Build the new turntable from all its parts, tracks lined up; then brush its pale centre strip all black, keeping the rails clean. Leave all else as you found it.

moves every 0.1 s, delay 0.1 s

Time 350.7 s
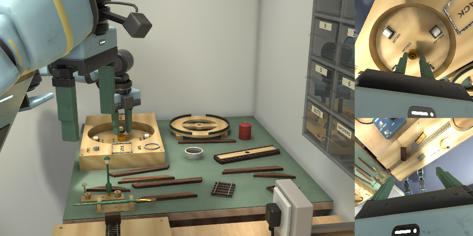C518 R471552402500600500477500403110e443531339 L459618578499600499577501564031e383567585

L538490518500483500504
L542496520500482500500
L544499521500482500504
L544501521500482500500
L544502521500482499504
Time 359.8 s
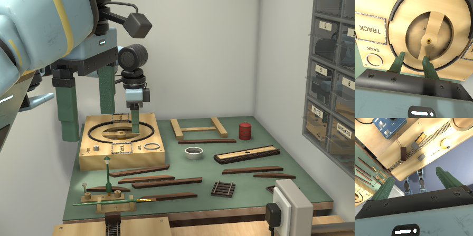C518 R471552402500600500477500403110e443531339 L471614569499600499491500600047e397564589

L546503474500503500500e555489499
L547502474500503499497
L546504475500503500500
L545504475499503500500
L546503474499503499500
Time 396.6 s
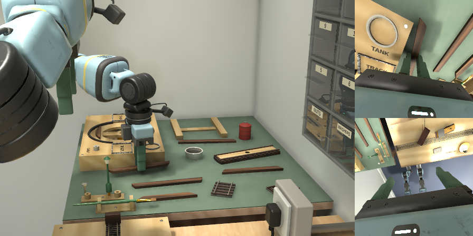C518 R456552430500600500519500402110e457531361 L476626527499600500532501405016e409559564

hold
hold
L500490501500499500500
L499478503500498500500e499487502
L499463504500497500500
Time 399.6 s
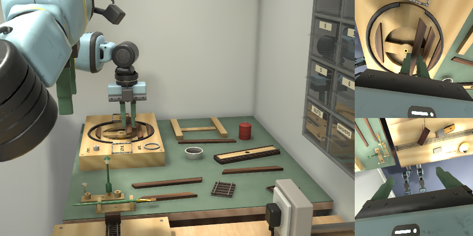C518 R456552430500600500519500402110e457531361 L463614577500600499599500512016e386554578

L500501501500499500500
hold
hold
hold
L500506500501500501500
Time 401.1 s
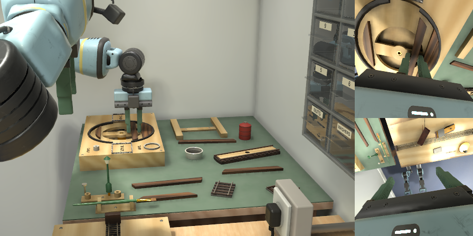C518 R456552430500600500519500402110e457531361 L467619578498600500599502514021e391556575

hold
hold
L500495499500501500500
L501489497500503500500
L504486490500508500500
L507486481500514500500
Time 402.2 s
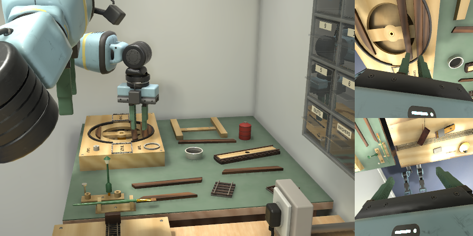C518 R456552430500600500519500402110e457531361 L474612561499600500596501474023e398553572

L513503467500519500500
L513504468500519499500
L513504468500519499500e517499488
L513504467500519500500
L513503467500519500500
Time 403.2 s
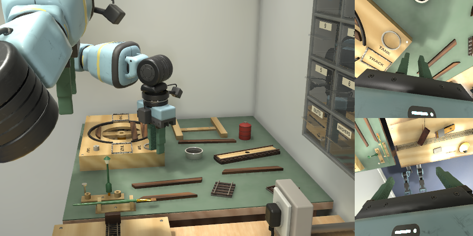C518 R456552430500600500519500402110e457531361 L487615527499600501557501418024e416555558

L513506468500519500500e516502479
L512510471500518500500e514505480
L511511474500517499500
L507512481500513500500
L504509488500508500500
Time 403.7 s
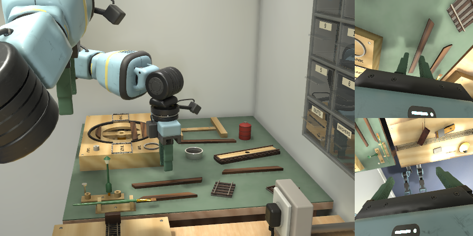C518 R456552430500600500519500402110e457532361 L494620512500600501527501404027e425556547

L502507494500505500500
L502504497
L501503498499501500500
hold
hold
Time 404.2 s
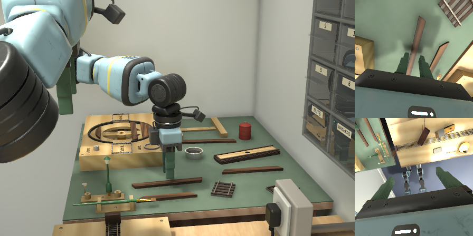C518 R456552430500600500519500402110e457531361 L495623509499600500520500402027e427558543

hold
L499507500
L499514500
L499516500
L500511500
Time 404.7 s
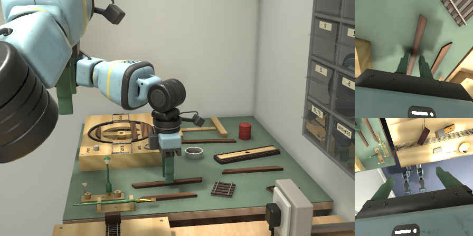C518 R456552430500600500519500402110e457532361 L495627509499600500520500402027e427560543

L500506500
L500502500
hold
L500500500500500500485
hold
hold
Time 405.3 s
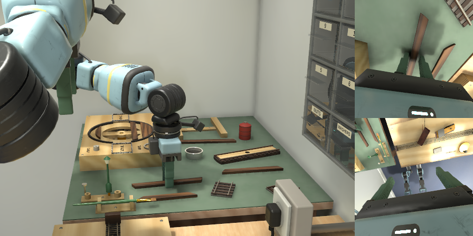C518 R456552430500600500519500402110e457532361 L495629509499600500520500402022e427562543

hold
hold
L500497500500500500495
L500493500
L500491500
L500492500
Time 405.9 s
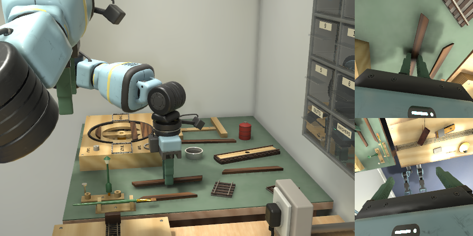C518 R456552430500600500519500402110e457532361 L495627509500600500520500402016e427561543

hold
L500499500
hold
hold
L498494503500496500500
L496487507500492500500
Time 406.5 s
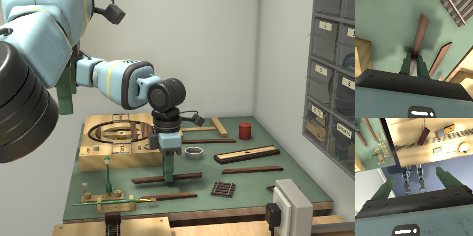C518 R456552430500600500519500402110e457532361 L494626509499600500521500402016e427560544

L493481513500487500500e492487513
L490480519500483500500
L489482523500481500500
L487486525499481501500
L486490527499482501500
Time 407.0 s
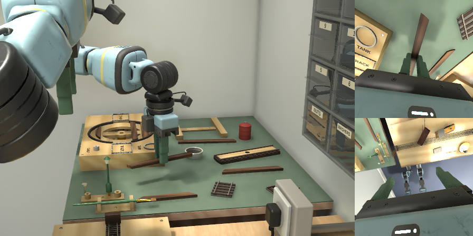C518 R456552430500600500519500402110e457531361 L490616518500600500548500412016e422555551

L485494530500482500500
L484497532500481500500e480496521
L484498533500481500500e480497520
L484499532500482500500e479498519
L483500532500482501500e478499518
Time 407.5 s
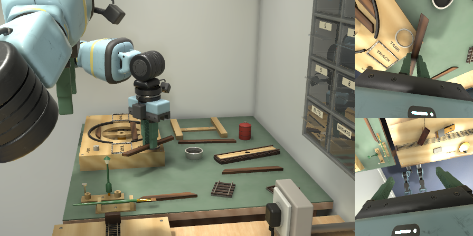C518 R456552430500600500519500402110e457531361 L481613535500600500575500434016e411553562

L484498532500481500500e477498517
L483499532500481500500
L484499532500482500500
L483499533500482501500
L483499533500481500500
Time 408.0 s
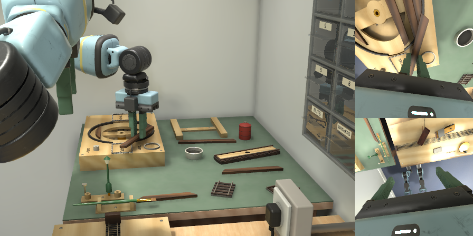C518 R456552430500600500519500402110e457531361 L472613552500600499593500464016e399553571

L484499532500481500500
L484500532500482500500
L484501532500482501500
L485502529500483500500e484498507
L487503525500486500500
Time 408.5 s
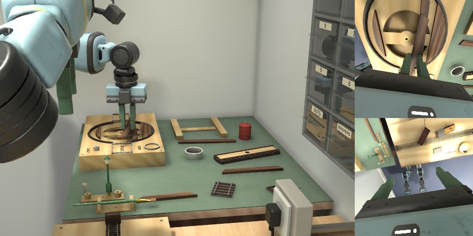C518 R456552430500600500519500402110e457531361 L463613569499600499600501499016e387554577

L491503518500490500500
L495504511500494500500
L498502506501497500500
L498501503
L499501501500499500500
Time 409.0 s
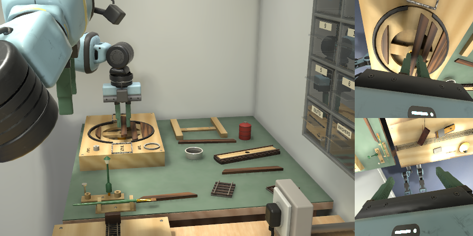C518 R456552430500600500519500402110e457531361 L459614577500600500599500513016e382554579

hold
L500500500
L500500500
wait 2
L501505499
L502510499500501501500
L504510500
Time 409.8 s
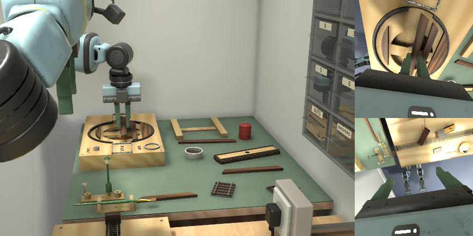C518 R456552430500600500519500402110e457531361 L459616577500600499599500513016e383555579

L506507501
L507503501
L507501500
L505500501
L503501501500500500510
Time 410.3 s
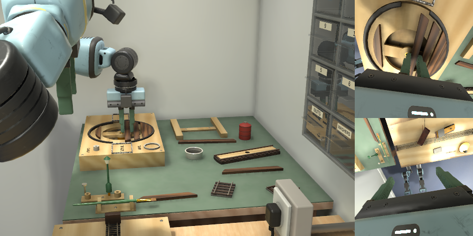C518 R456552430500600500519500402110e457531361 L462618577499600499599501513016e386555578

L501501500500500500505
hold
L501500500
hold
hold
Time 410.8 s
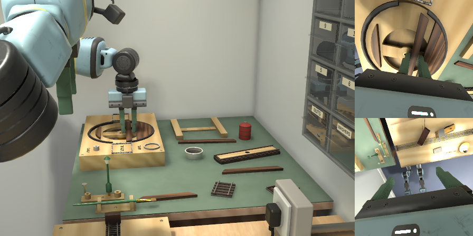C518 R456552430500600500519500402110e457531361 L463619577499600499599501513021e387556577

hold
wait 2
L500495499
L501489496500502500500
L505485486500508500500
L509485475500514500500
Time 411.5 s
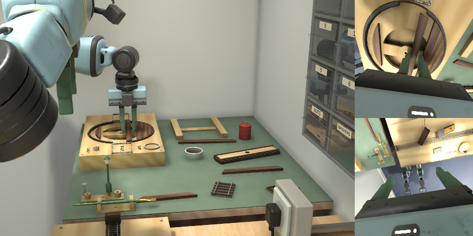C518 R456552430500600500519500402110e457531361 L463616577499600499599501512021e386555577

L512489467500518500500e514493494
L513493464500519500500
L513497461501519500500
L514501460500519500503
L514503460500519500500
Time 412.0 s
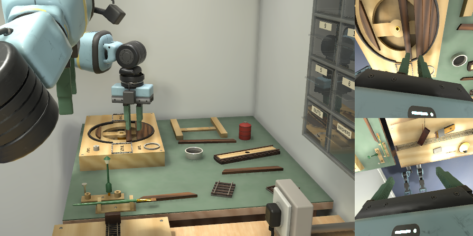C518 R456552430500600500519500402110e457531361 L470611557499600500597501476021e396553573

L515503460500519500500e522499486
L514503460500519500500e522498485
L514504459500519500500e523499483
L514504459500519500500
L515503460500519500500
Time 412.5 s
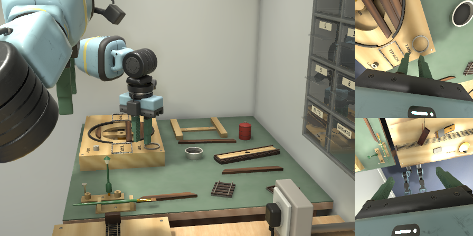C518 R456552430500600500519500402110e457531361 L477613537499600501584501446024e406553566

L515503460500520500500
L514503460500519500500
L514504459500519500500
L514504459500519499503e523500473
L514504460500519499500e519500474
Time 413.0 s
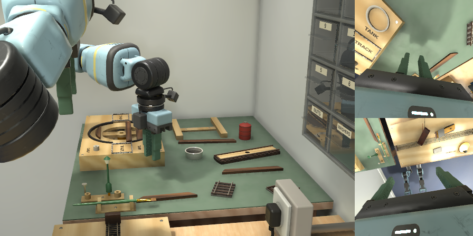C518 R456552430500600500519500402110e457531361 L486615513499600501556502417024e422554551

L514505461500519500500e519502471
L513509463500519500500e519505470
L512513466500517500500e515507472
L509513476500512500500
L506510485499508500500
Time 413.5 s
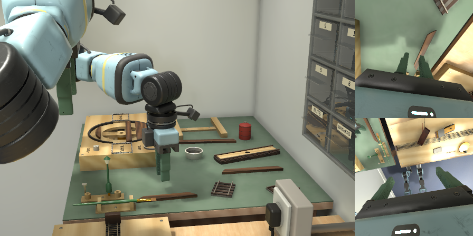C518 R456552430500600500519500402110e457532361 L493619495499600501528502404027e430556538

L502508493499505500500
L501504496500502499500
L501502498
L501502499500501500500
hold
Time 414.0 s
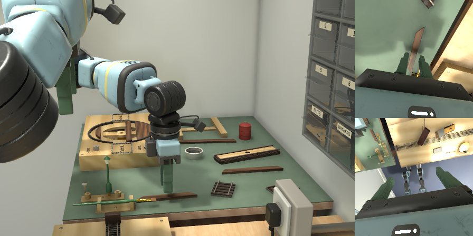C518 R456552430500600500519500402110e457531361 L494623490500600501520501402027e432558534

L500500500
hold
hold
L498507501500499500500
L497514501
L498515501
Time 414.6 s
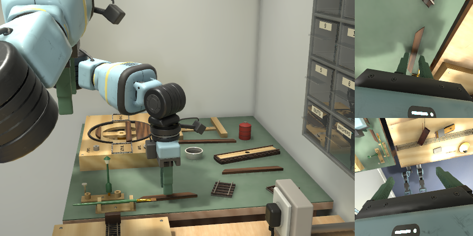C518 R456552430500600500519500402110e457531361 L494626490499600501520501402027e432560534

L500511500
L500507500
hold
hold
L500499500500499500485
hold
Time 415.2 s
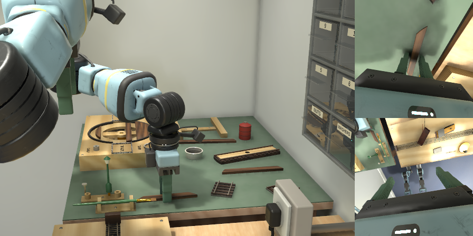C518 R456552430500600500519500402110e457531361 L494629490500600501520501402027e432562534

L500500500
hold
L500500500
L500497500500500500495
L500493500
L500491500
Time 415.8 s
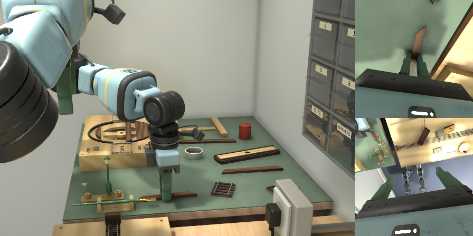C518 R456552430500600500519500402110e457531361 L494627491500600501520501402016e432561534

L500492500
hold
hold
hold
L497495506500497500500
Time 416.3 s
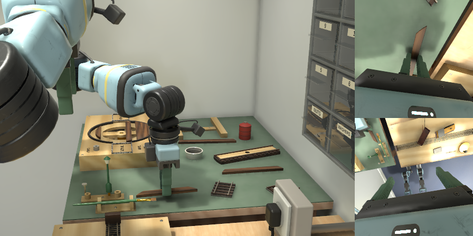C518 R456552430500600500519500402110e457531361 L494625491500600501520501402016e432560534

L493489513500493500500
L487484523499487500500e488488525
L483483531499483501500
L481485536500482501500
L480489537500482500500
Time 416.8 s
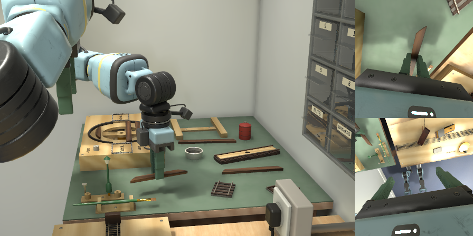C518 R456552430500600500519500402110e457531361 L488619502499600500541500409016e426556544

L480491538500482500500
L480492539500482501500e475492529
L479492539500482501500
L479492538500482500500
L480492538500482500500
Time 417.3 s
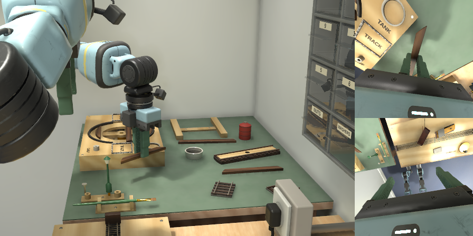C518 R456552430500600500519500402110e457531361 L476614522499600500569500428016e412553561

L480492538500482500500
L480492538500482500500
L479492539500482501500
L479492539500482501500e469495517
L480492538500482500500
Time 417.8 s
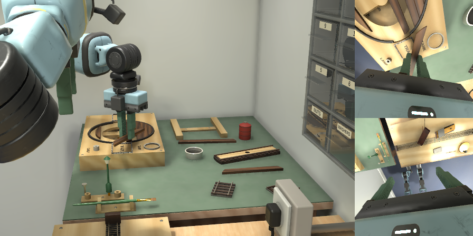C518 R456552430500600500519500402110e457531361 L465609543499600500589501455016e396553573

L480493538500482500500
L479493539500482500500
L480496538500482500500
L481500536500481500500
L483508532500482501500
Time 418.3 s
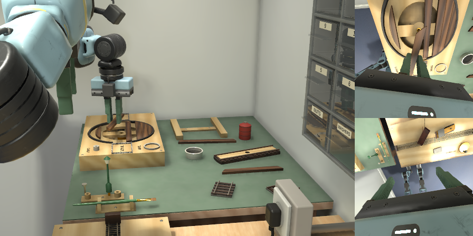C518 R456552430500600500519500402110e457531361 L454606564500600499599500488016e380552580

L485514528500484501500
L490516520500488500500
L494514512501492500500
L497509506501496500500
L499506502500498500500
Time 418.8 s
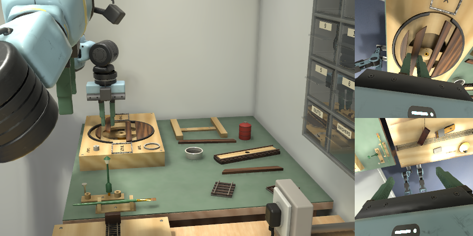C518 R456552430500600500519500402110e457531361 L447613575499600500599501512016e371554582

L499504501
L499502501500499500500
L500501501
hold
hold
hold
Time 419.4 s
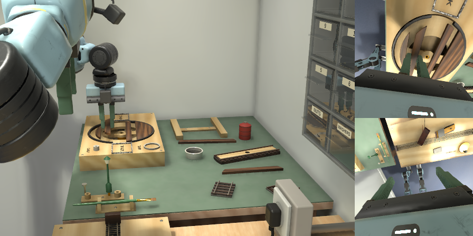C518 R456552430500600500519500402110e457531361 L447615576499600500599501513016e371555582

L501505499
L501510498
L498510498
L494506498
L491502499
